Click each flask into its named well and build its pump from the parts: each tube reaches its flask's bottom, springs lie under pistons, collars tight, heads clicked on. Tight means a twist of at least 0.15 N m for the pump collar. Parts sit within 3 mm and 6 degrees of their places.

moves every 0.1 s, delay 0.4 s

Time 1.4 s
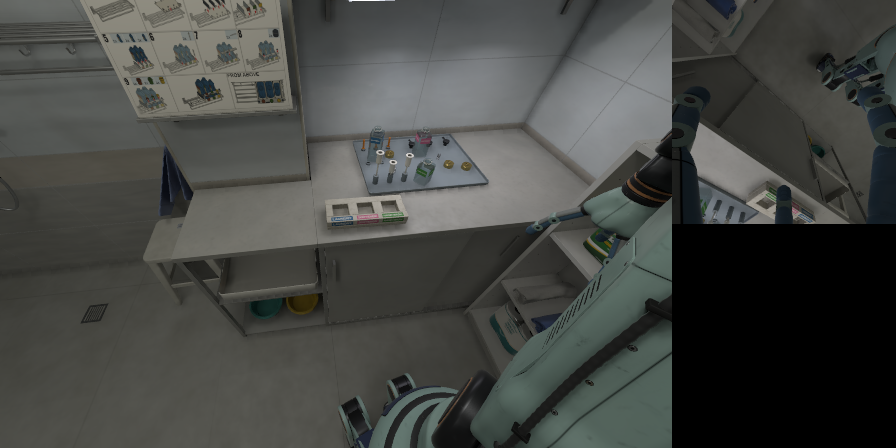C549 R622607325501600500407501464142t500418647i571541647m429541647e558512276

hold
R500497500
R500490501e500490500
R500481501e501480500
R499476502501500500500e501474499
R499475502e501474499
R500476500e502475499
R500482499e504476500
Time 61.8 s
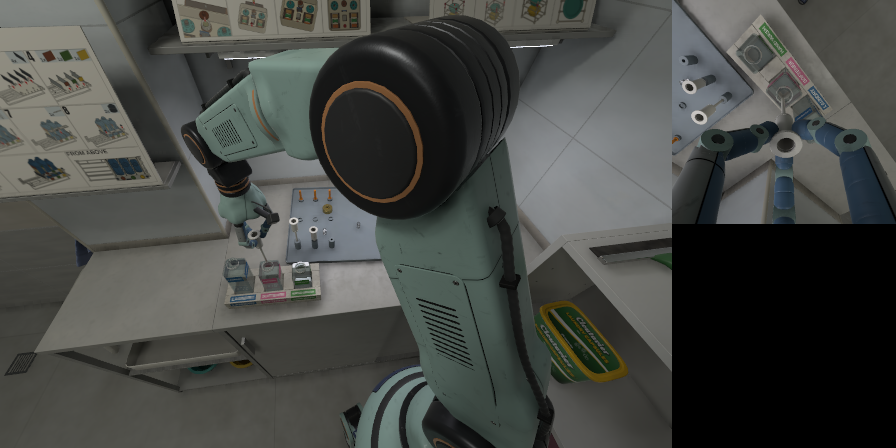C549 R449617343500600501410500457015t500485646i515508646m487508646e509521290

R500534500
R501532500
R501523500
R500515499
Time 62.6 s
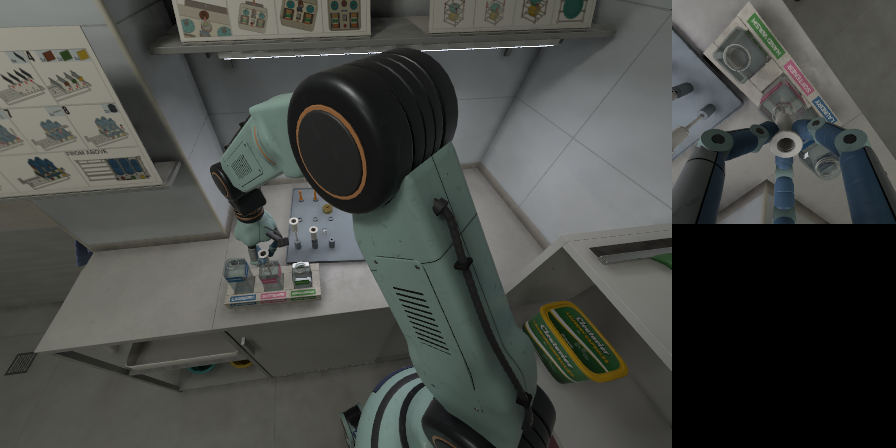C549 R450639343498600497410497457015t500485646i515508646m487508646e504527297

R500509500
Ri486494493m513493493
R500500500
hold
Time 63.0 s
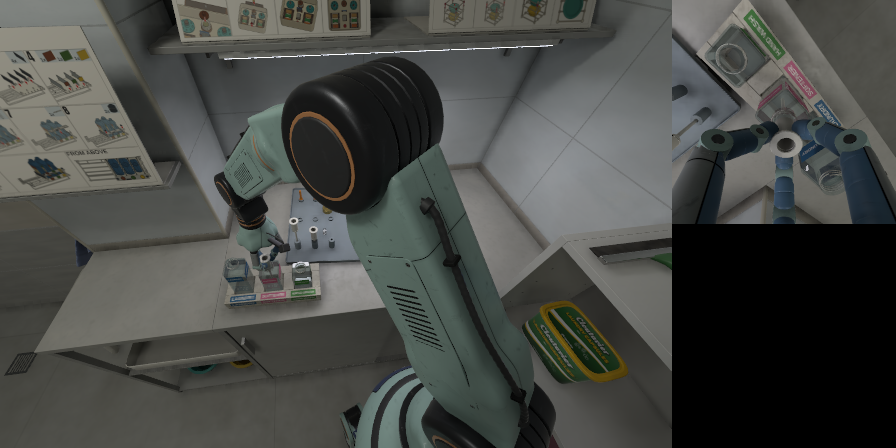C549 R450645343498600497410497457015t500485646i515508646m487508646e502529299

Rt500506497i490494495m510495495
Rt500502499i497498498m504498498
Rt500499500i501500500m499501500
Rt500497500i503502500m498502500
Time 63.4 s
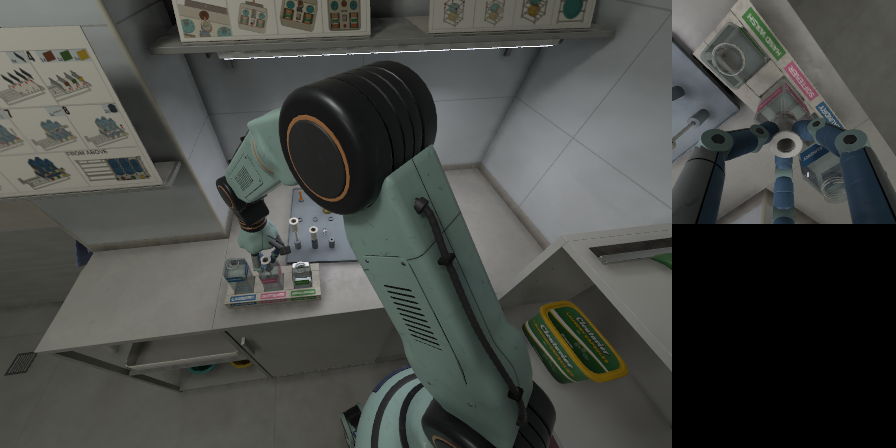C549 R450646343498600497410497457015t500485646i514509646m487507646e502529299

Rt500495500i504502500m496503500
Rt500490500i509505500m491506500
Ri506503500m492504500
Rm495503500
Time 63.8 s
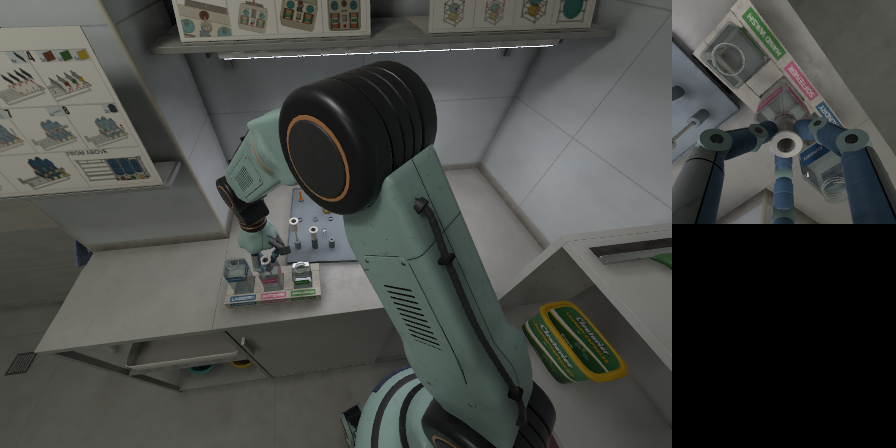C549 R450646343498600497410497457019t500483646i517510646m485508647e502529299

hold
hold
hold
R502492502t500497500i502501500m497501500
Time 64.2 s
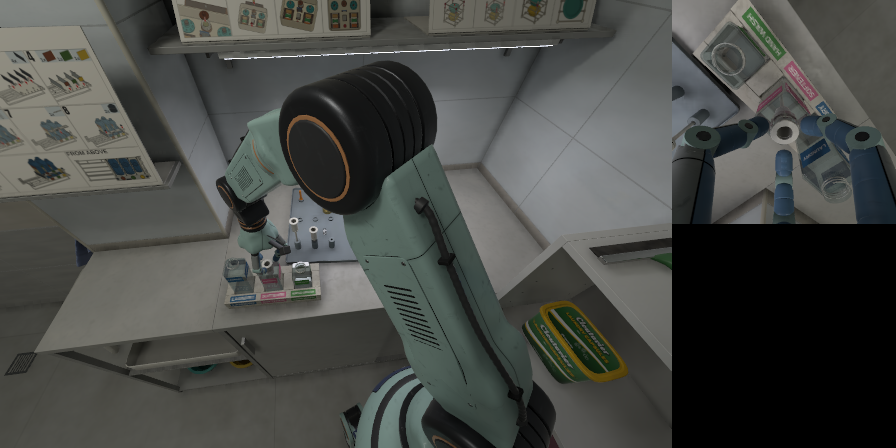C549 R450646343498600497410497457037t500474646i523514646m477513646e502529299

R504483506500501500500t500497501
R512478516500504500500m498501500
R520478527500508499500
R528481539500513499500
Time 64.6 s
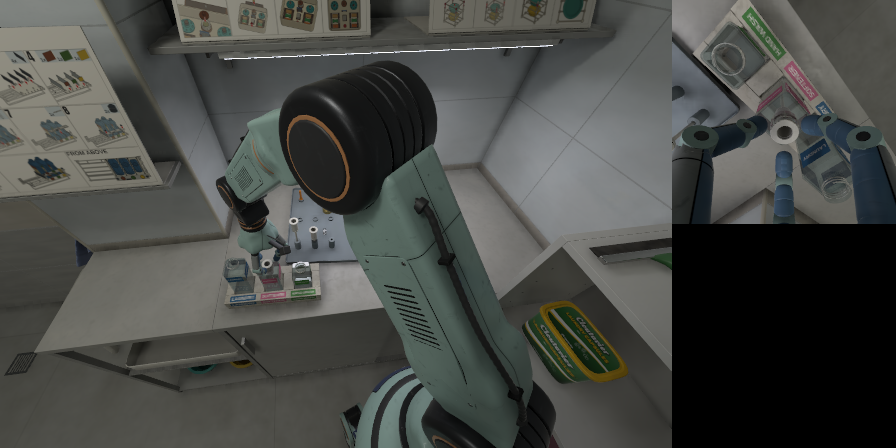C549 R451643344498600497410497458040t500472646i524514646m475514647e502529298

R534485547500516499500
R537494550501516498500
R536504548501515498500
R530515541501515499500
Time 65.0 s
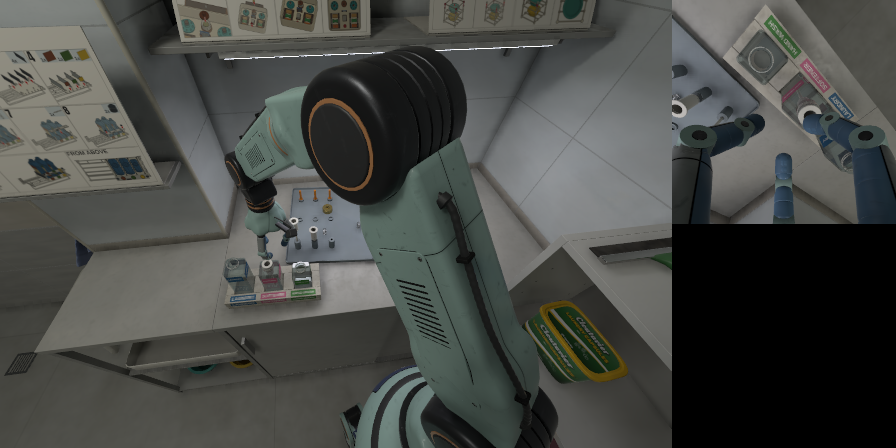C549 R458635355498600497405497469043t500470647i525515646m474515647e508527300

R523524532501513499500
R517532523502511499500
R511535515502509499500
R505530507501505499500
